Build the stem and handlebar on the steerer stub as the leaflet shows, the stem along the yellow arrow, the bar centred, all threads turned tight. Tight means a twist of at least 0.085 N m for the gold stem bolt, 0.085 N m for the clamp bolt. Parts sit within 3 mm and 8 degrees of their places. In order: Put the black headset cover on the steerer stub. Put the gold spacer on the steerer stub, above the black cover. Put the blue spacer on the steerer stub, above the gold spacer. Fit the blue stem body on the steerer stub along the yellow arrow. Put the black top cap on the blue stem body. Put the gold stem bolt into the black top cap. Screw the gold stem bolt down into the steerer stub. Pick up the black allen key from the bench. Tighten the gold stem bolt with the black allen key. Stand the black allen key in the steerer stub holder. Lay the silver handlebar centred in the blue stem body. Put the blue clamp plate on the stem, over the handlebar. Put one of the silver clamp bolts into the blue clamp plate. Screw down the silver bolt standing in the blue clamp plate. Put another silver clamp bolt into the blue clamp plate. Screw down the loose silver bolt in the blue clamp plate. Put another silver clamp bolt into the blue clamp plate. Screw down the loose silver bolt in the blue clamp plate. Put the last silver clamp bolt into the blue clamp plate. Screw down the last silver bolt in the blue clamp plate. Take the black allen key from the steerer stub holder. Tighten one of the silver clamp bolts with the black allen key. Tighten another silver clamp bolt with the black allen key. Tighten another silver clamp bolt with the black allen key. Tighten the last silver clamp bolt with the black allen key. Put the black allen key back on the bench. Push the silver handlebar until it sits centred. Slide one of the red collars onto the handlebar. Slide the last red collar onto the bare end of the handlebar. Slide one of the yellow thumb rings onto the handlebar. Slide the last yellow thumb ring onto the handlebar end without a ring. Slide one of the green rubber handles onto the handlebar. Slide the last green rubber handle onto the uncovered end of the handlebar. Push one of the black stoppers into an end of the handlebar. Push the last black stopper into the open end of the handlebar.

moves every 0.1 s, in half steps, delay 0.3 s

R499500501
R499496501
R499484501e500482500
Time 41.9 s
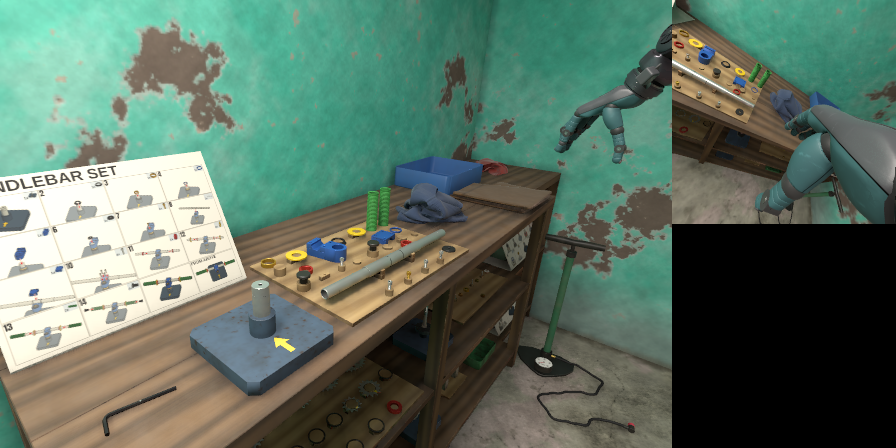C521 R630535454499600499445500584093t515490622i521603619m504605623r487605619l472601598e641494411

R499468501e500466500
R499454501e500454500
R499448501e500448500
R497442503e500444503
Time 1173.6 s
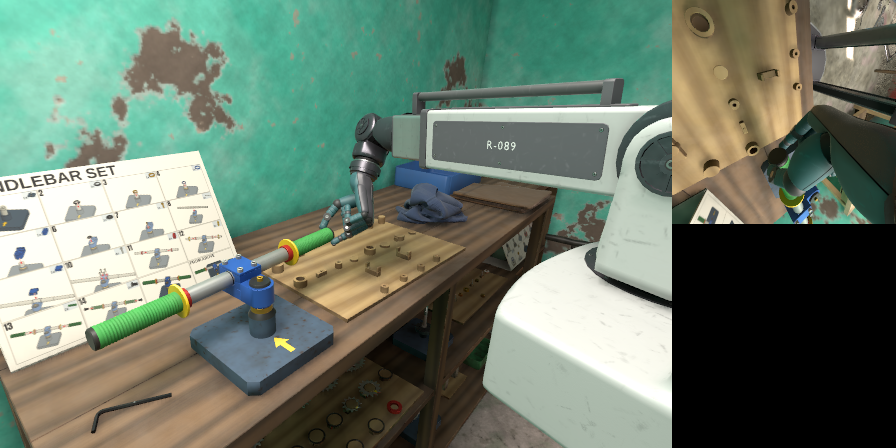C521 R499578440421559481560564451011t517523622i516565623m507533570r492528565l483531557e533526439

Rt499496500i499505500m500500501r500500501
Rt498492500i499511500m500502505r499501505l500500502
Ri499509500m500501510l500500509
Rt499497500m500500509r499503507l500499508
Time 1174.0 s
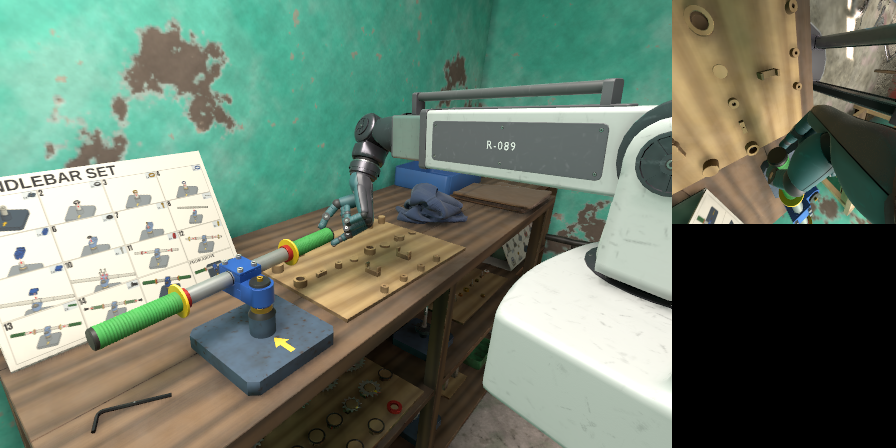C521 R498578440421558480560564451013t517522622i516566623m507533570r492528564l483531557e533526439

Rt500502500m499501509r500502507l500501508
Rm499502507r500501506l500501505
R507496504t500503500r500500504l500502505
R520486506l500501502
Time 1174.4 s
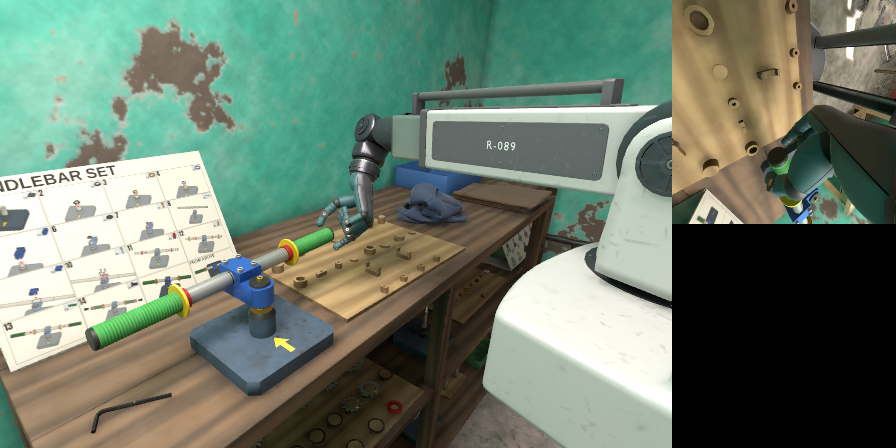C521 R498578440421559480560564451024t515516622i515576623m507534581r492531573l482530565e533526439

R529478508m500501502r500500501l500501502
R532476508l500500502
R524482508
hold
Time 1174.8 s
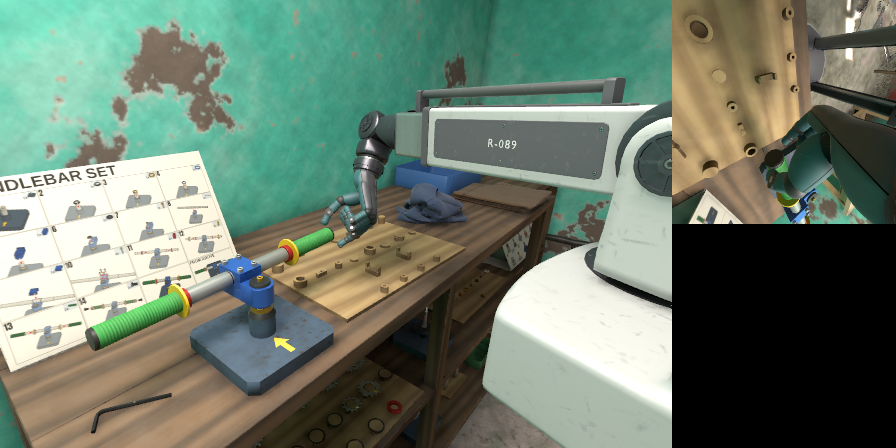C521 R502575441421558480560564451022t515519622i515576623m506536586r492531577l482532569e537523439

hold
hold
R501500501
R500498503501498501500
R496490501503490503500
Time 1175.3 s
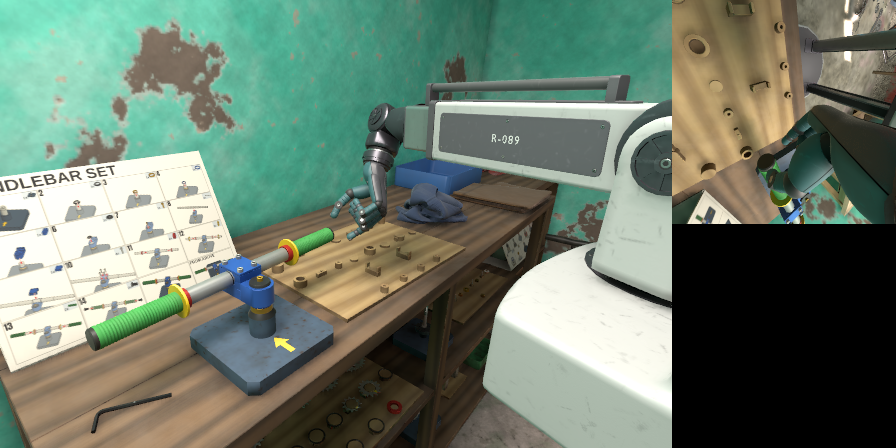C521 R505573442421558480560564451023t515519622i515576623m506536587r492531578l482532570e539522440

R490482501507480504500
R486474500510472507500
R483470499511466509500
R483470499512466510500
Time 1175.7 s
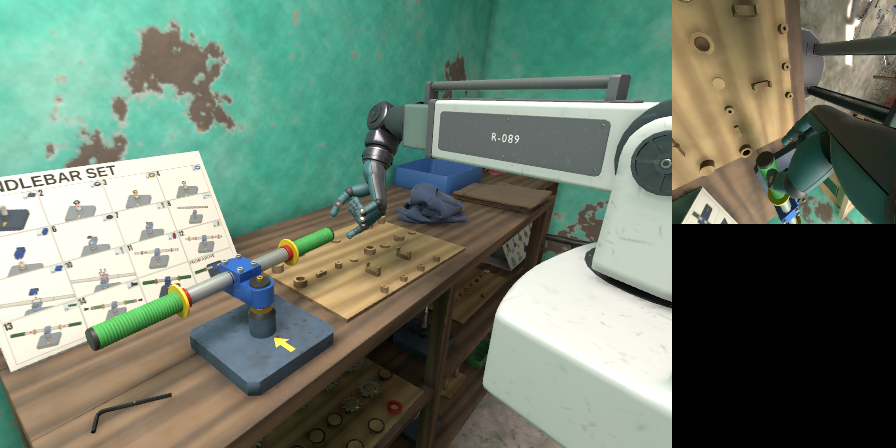C521 R504571441422557476562566458023t515519622i515576623m506536587r492531578l482532570e538520440

R483470499512466510500
R486474500511466509500
R486480500510466507500
R487486501508466509500
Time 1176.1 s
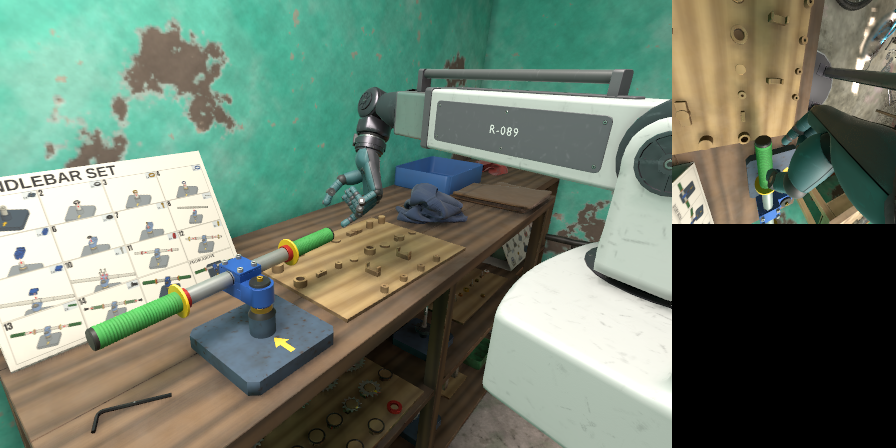C521 R501564440426555461565574481023t515519622i515576623m506536587r492531578l482532570e533514440

R487492501510464510500
R489494502511464509500
R489494502510466507500
R489496502508466509500
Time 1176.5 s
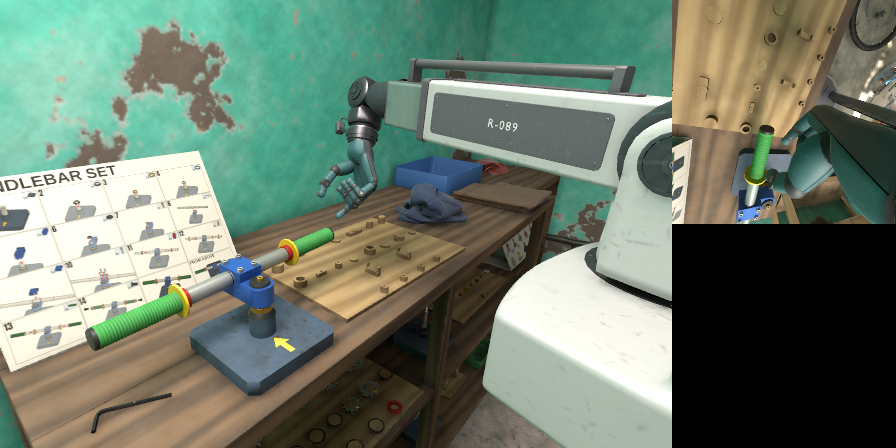C521 R498560440435554446561579504023t515519622i515576623m506536587r492531578l482532570e529511441

R490496501508464509500
R489496500510464507500
R489498500510466507500
R490500501507466507500
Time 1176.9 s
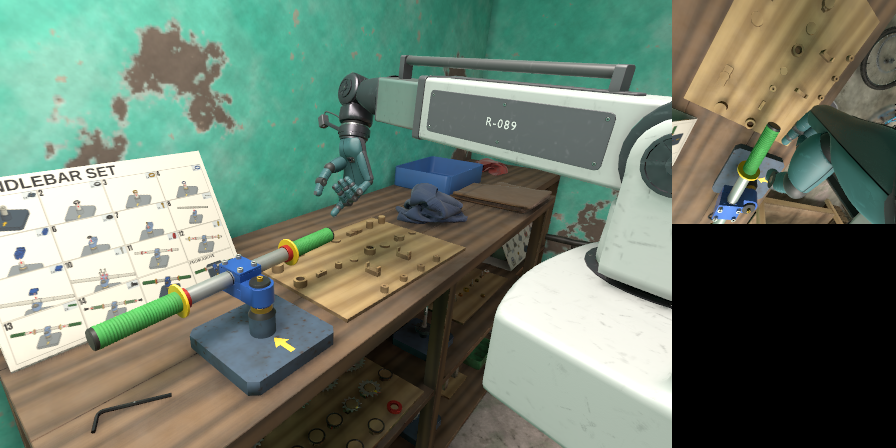C521 R496559439448554434552581526023t515519622i515576623m506536587r492531578l482532570e524509442

R490498501507466507500
R489498500508464506500
R489500500508464506500
R490500501505464506500
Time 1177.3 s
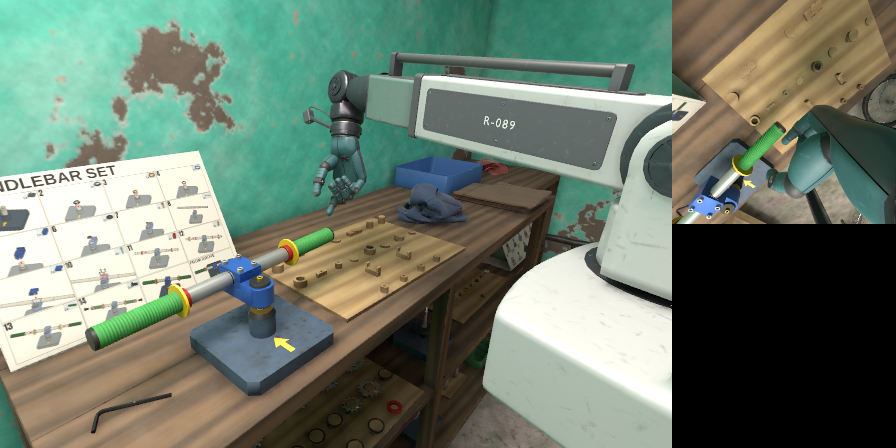C521 R494559439464556426538582543023t515519622i515576623m506536587r492531578l482532570e520508442

R489500500505464506500
R487500498505464506500
R489502500504464504500
R489502500504464504500
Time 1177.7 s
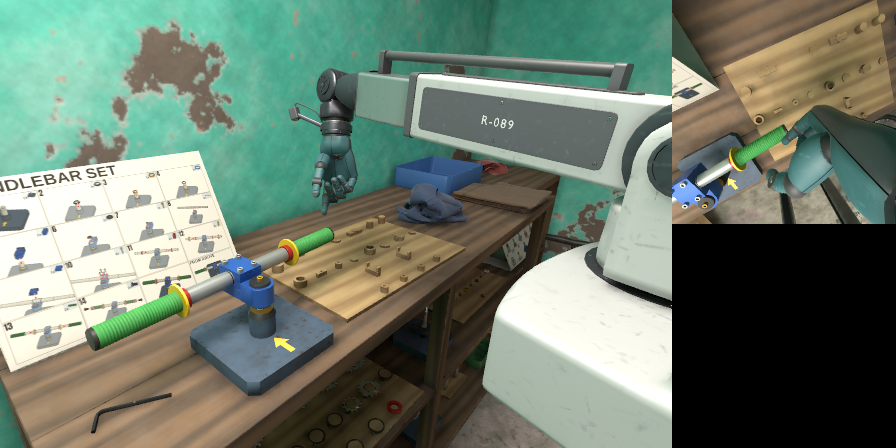C521 R492559438483559421520581556023t515519622i515576623m506536587r492531578l482532570e514508441

R489502500504464504500
R487502498504464504500
R489504497504464504500
R489506497504464504500
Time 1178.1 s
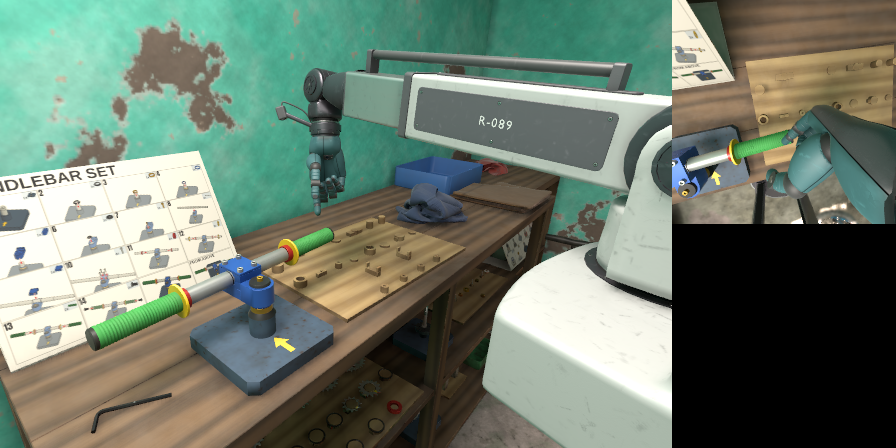C521 R490559437503561421501579561023t515519622i515576623m506536587r492531578l482532570e509507441

R486506497504464504500
R486508497506464503500
R486512497506462503500
R485518495503462503500
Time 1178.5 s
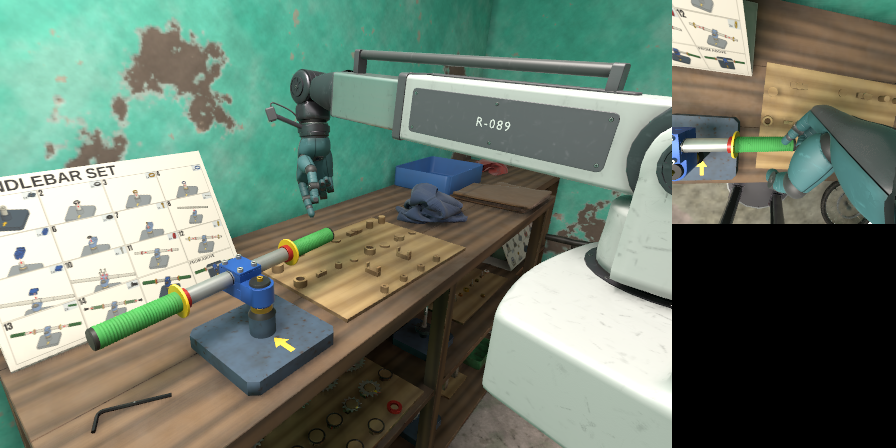C521 R488561437523564427481577561023t515519622i515576623m506536587r492531578l482532570e503508439

R483524494503464503500
R485530492503464503500
R486532491503464503500
R493538487503466503500
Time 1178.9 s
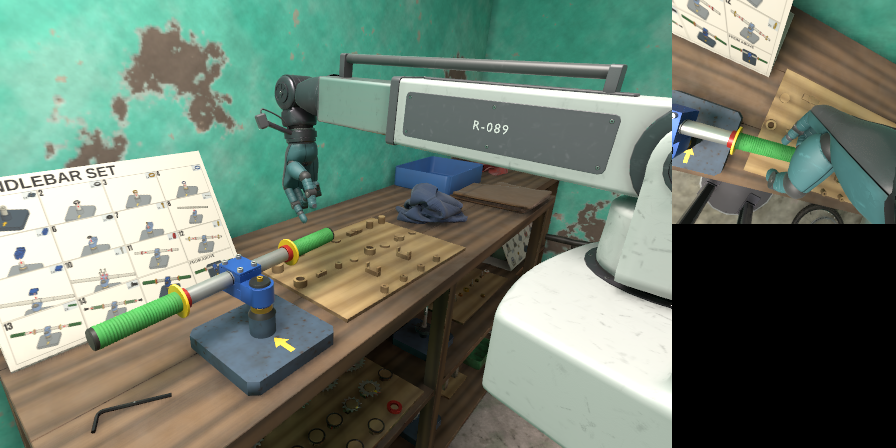C521 R485565436541567438462574555023t515519622i515576623m506536587r492531578l482532570e496511436

R502542482503470500500
R512540481503480500500
R518530484501492501500
R513516491
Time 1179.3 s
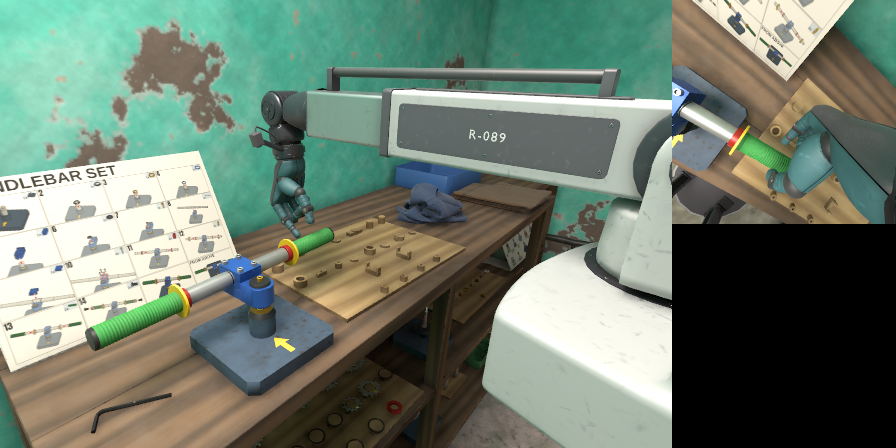C521 R484573433555569452448573545023t515519622i515576623m506536587r492531578l482532570e493518431

hold
R500500503
Rt500501500i500498500
Rt500504500i500495500
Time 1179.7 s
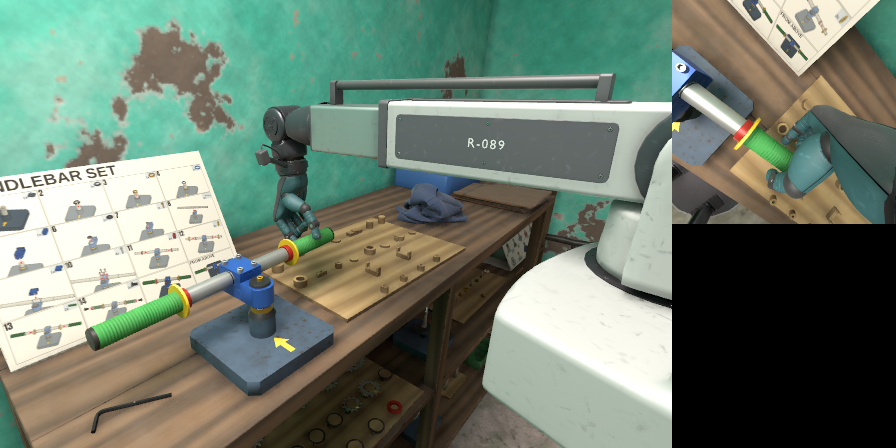C521 R487578430556569454446572543023t515519622i515576623m506536587r492531578l482532570e495521427

hold
R501500501t500504500i500495500
Rt500504500i500495500
Rt500504500i501495500
Rt500504500i501494500
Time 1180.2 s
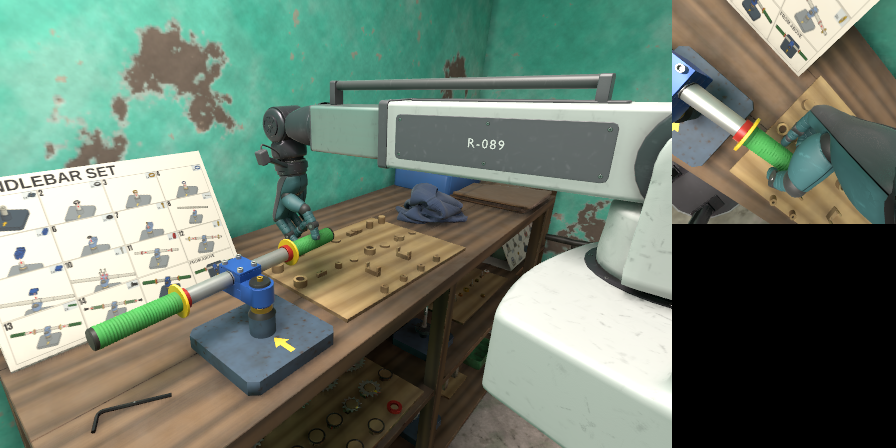C521 R487578430556569454446572543018t515521622i515572623m506536587r492531578l482532570e495521428

Rt500499500i501494499
Rt500504499i500495499m500500499
Rt501509498i501492499m500499497r500499497l501500498
Rt501514496i501489498m500498496r500499496l502499496
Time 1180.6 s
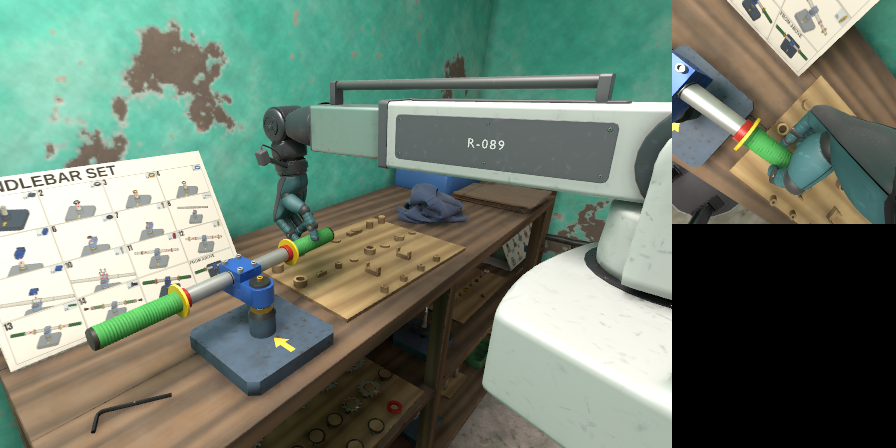C521 R487578430556569454446572543012t515524622i515567623m506536587r492531578l482532570e495521428

Ri502488498m500498496r500499496
Rt501513496i502487497m500498496r500499496l502499496
Rt501512497m501498496r500499496l501499496
Rm501499496r500499496l501499496
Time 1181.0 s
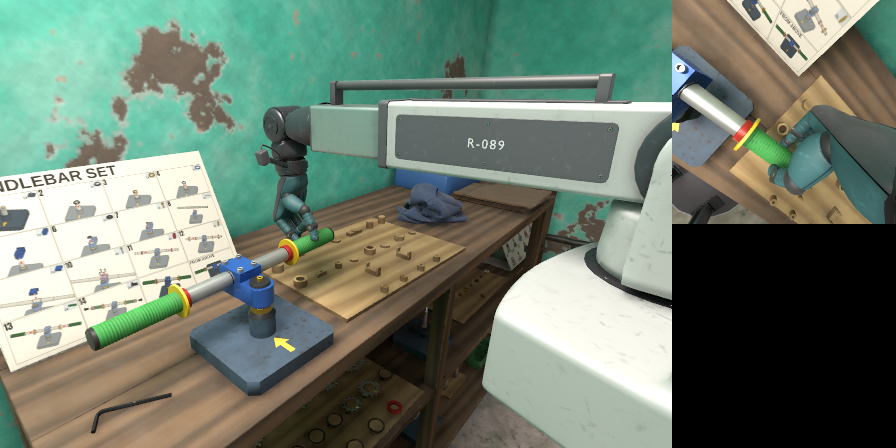C521 R487578430556569454446572543010t515526622i515566623m506535584r492530576l483531567e495521428

R503500503m500499496r500499496l501499496
R510500499500504500500m500499496r500499496
R516500496500510500500m500499496r500499496l500500498
R513498496m500499496r500499496
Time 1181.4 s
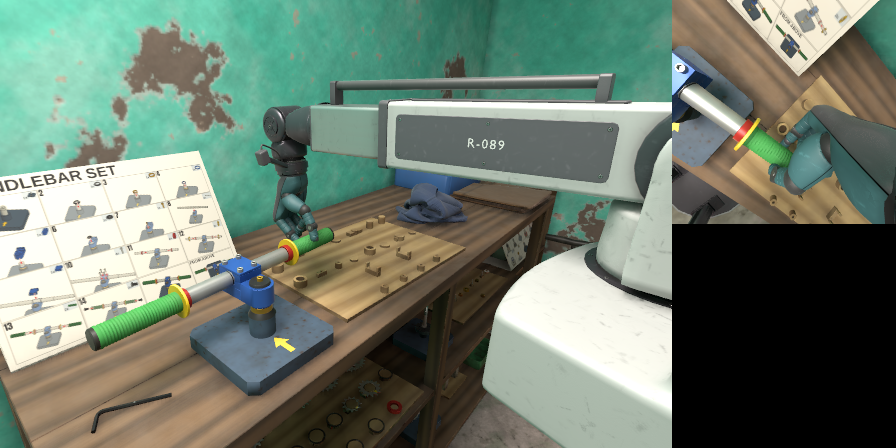C521 R487578430556569454446572543009t515526622i516566623m507533579r492529571l484530562e495521428

Rm500499496r500500496l500501499
hold
Rt501510497m500500497r500500497l500501499
hold
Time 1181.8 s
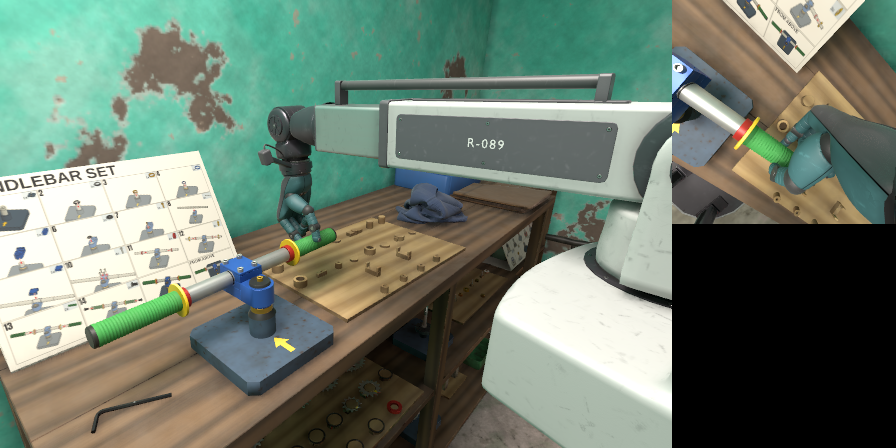C521 R488577430554569452448572546008t515527622i516568623m507532574r492528568l483530559e497521427

hold
Rm500501498r499501498l501501499
hold
hold
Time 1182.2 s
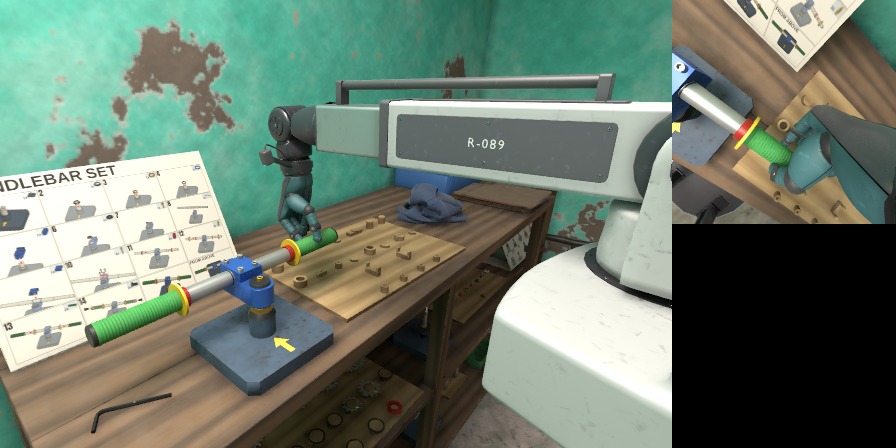C521 R489577429554569452448572546008t515527622i516567623m507532571r492528565l483531557e497521427

R504500502499502501500
R506500500
R503500500500502500500
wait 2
Rt501508498i501489498r500500499
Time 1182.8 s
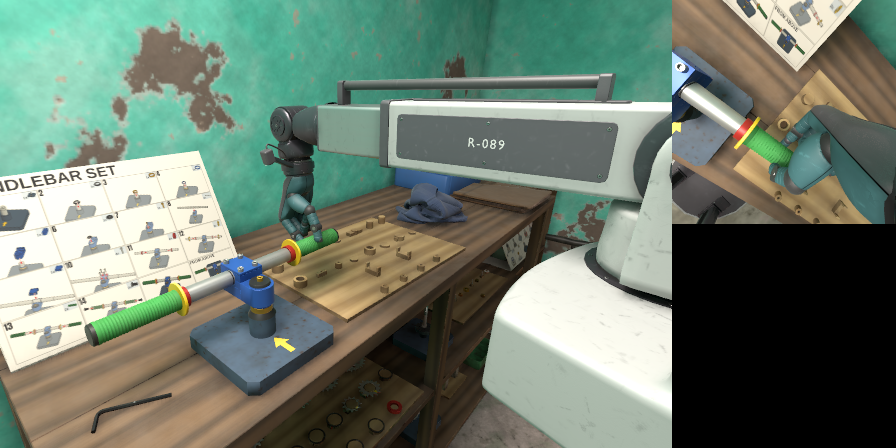C521 R489577429553569451448572546008t515527621i515567623m507533570r492529564l483531556e498521427

Rt500503500i500496500l500500501
Rt500499500i500501500r499500500l499500500
Rr499500500l501500500
Rt500499500i500501500r500500501l501500500
Ri500501500r501500500l501500500
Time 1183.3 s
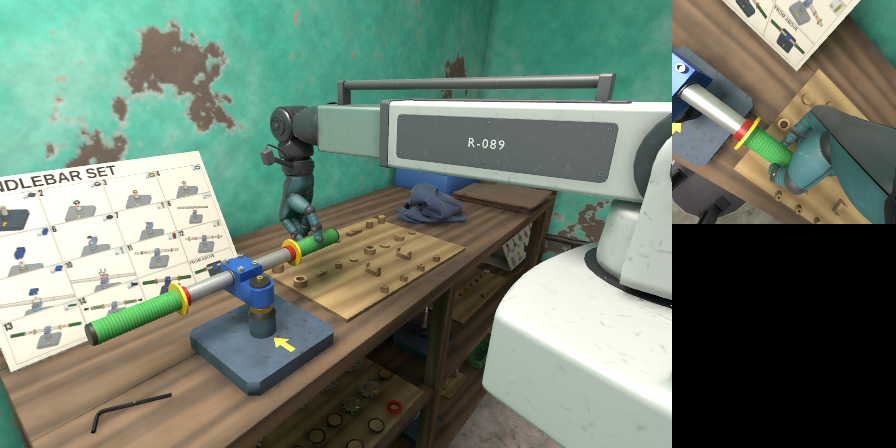C521 R489577429553569451448572546010t515525622i515569623m507533570r492529564l482531556e498521427

Rt500497500i500503500
Rt500494500i500506500m500500504r500500503l500500502
Ri500506500m500501505r499501505l500500508
Rm499502511r499501505l500499508
Rm500501506l500500506
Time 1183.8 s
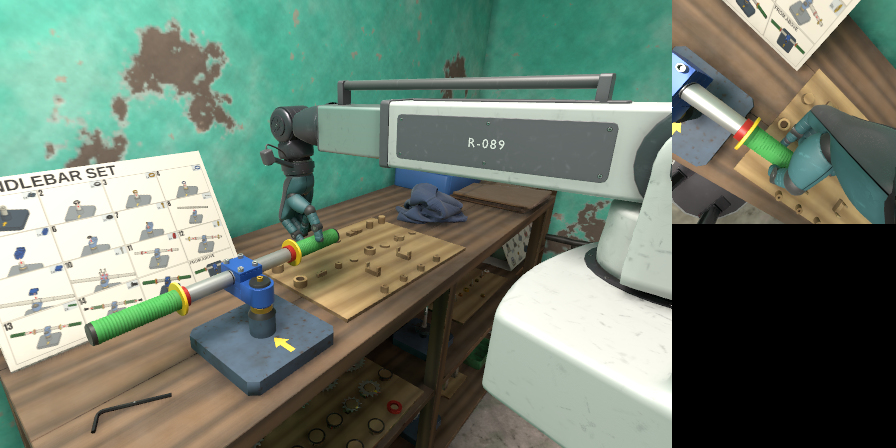C521 R489578429553569451449572546013t515524622i515571623m507533570r492529565l483531556e498521427

Rm500500508r500501503l500500505
Rm500502507r500501503l500500505
Rm499502507r500501503
R500498503m500501503r500501503l500501502
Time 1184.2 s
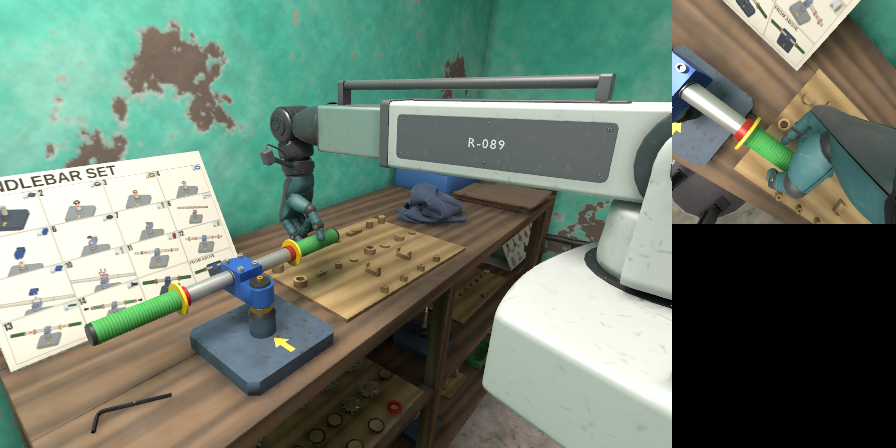C521 R489578429553569451449572546021t515519622i515576623m507534579r492530572l483531563e498521427

R491486511m500501502r500501503l500501502
R481474521l500501502
R478470523l500501502
R479472522l500501502
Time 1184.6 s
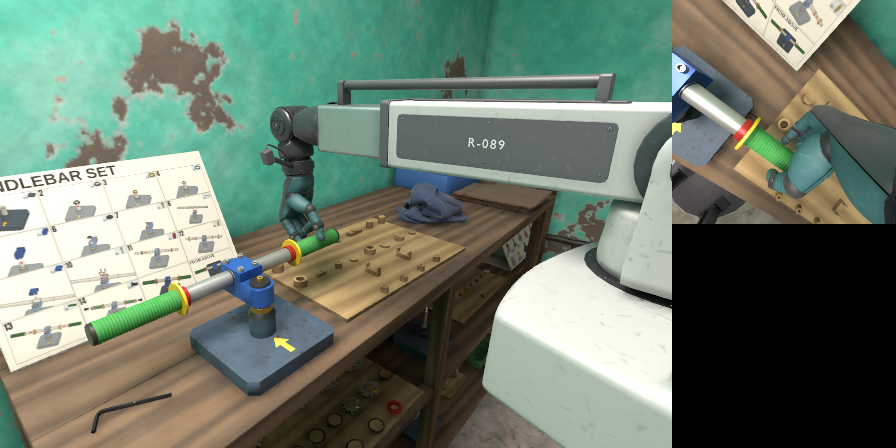C521 R489577429553569451448572546022t515519622i515576623m506535586r492531576l482531567e497520428

R487482515l500501502
hold
hold
hold
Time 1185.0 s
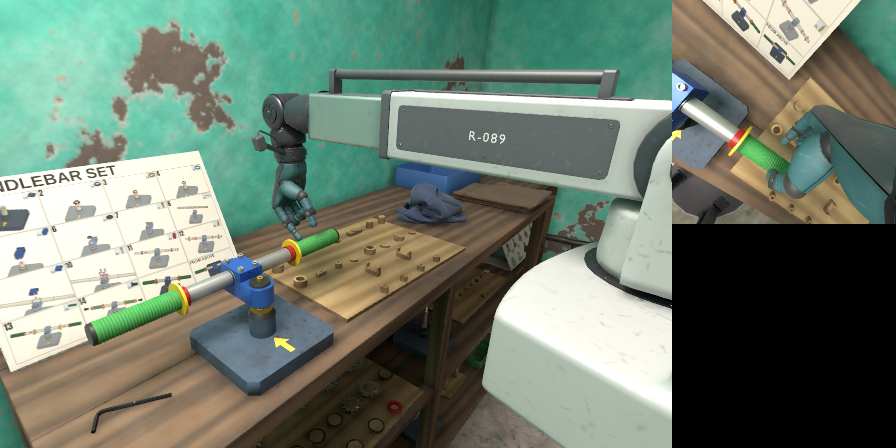C521 R484571434553569451448572546022t515519622i515576623m506536587r492532578l482532570e493515432

R494478508t500499500i500501500
R487452515t500496500i500504500
R479432522t500492500i500508500
R477422525t500490500i500510499
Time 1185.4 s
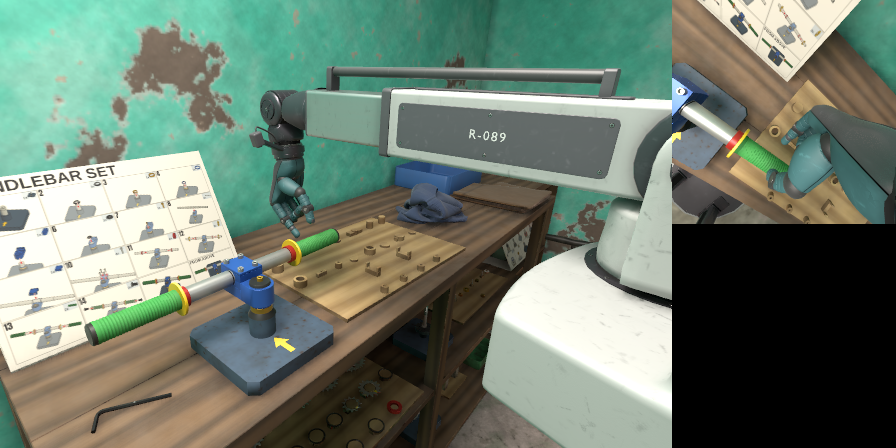C521 R483569435553569451449572546022t515519622i515576623m506536587r492532578l482532570e492514432

R478428523t500489500i500511499
R484446518t500489500i500511498
R493470510t500491500
R498490504t500495500
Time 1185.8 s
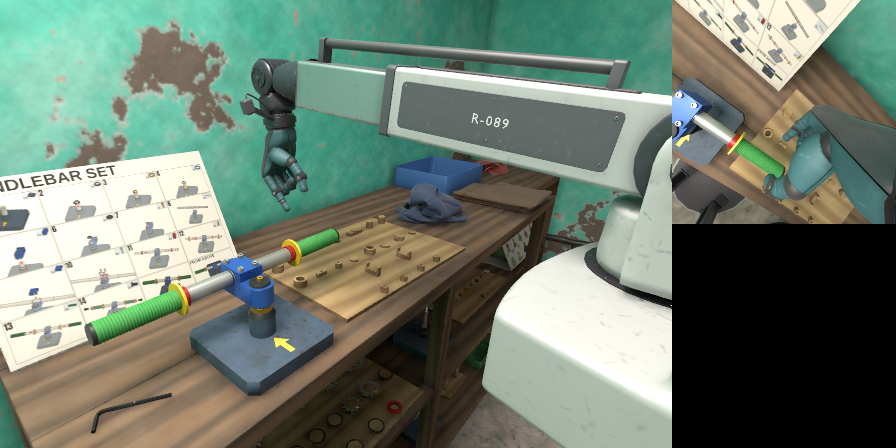C521 R478553439553570451448572547038t515509622i515587623m506536587r492532578l482532570e487500437

hold
hold
hold
hold
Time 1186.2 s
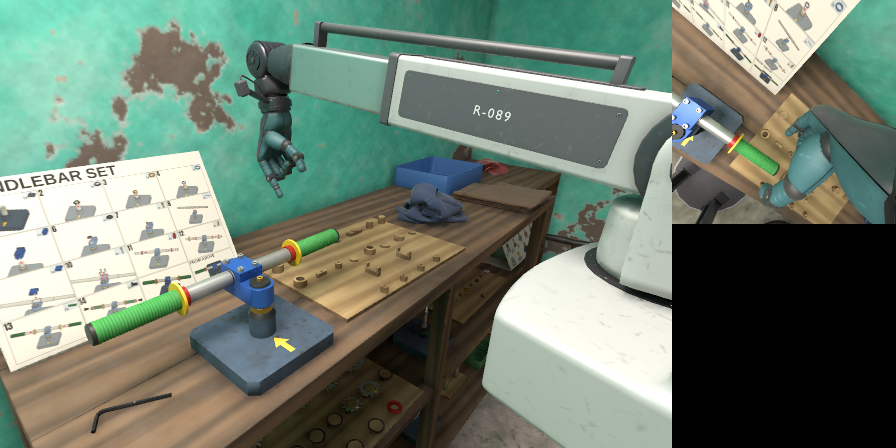C521 R477549440553569451448572546050t515501622i515594621m506536587r492532578l482532570e486497438

hold
hold
hold
hold
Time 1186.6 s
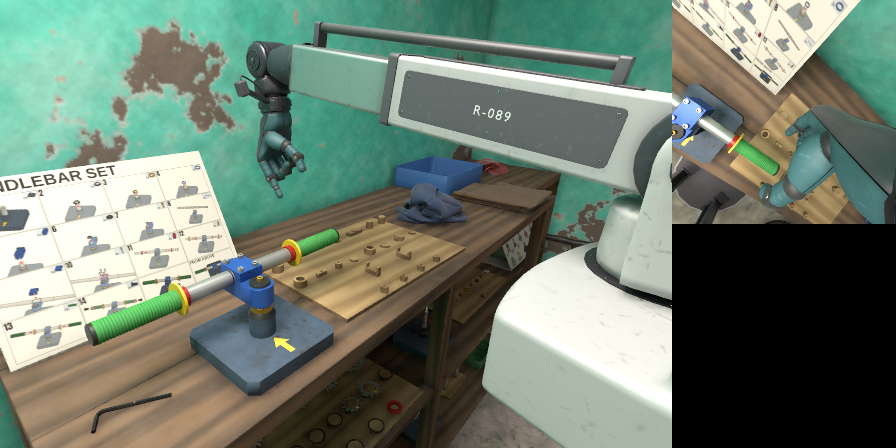C521 R477550440553569451448572546050t515500622i515594621m506536587r492532578l482532570e486497438

hold
hold
hold
hold
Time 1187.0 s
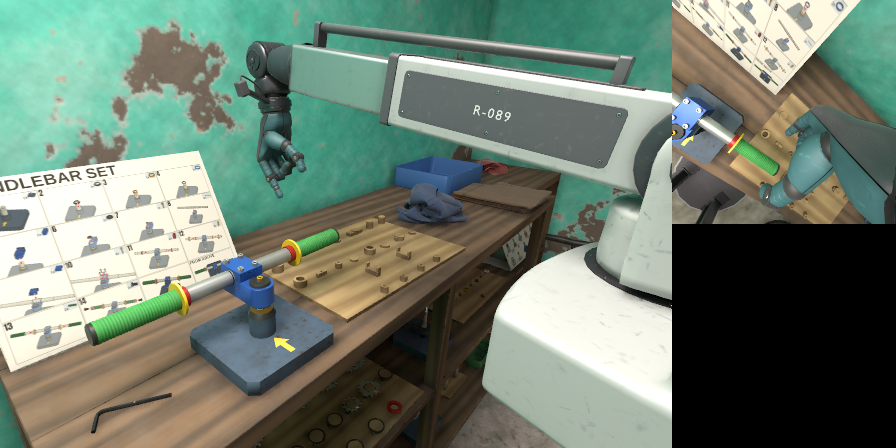C521 R477550440553569451448572546050t515500622i515594621m506536587r492532578l482532570e486497438

done
